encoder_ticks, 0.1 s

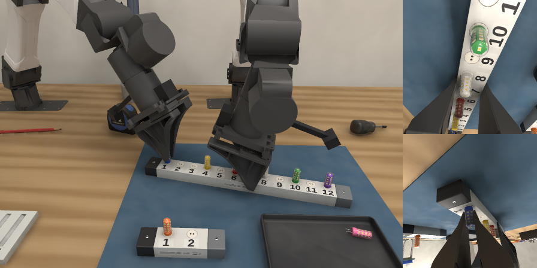R joints 52 35 82 28 85 -6, 375 113 840, 29 50 -82, -86 52 1, 11. L joints 4 25 96 62 75 -102, 427 270 820, -7 -25 -97, 96 -27 0, 35. Camera 848 171 1154, -87 1 -50, 2 100 0
2636,2441,2985,2368,3020,1983,11,2098,2332,3140,2753,2902,889,35

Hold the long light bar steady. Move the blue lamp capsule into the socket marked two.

2636,2441,2983,2370,3020,1983,7,2098,2332,3141,2753,2902,889,24
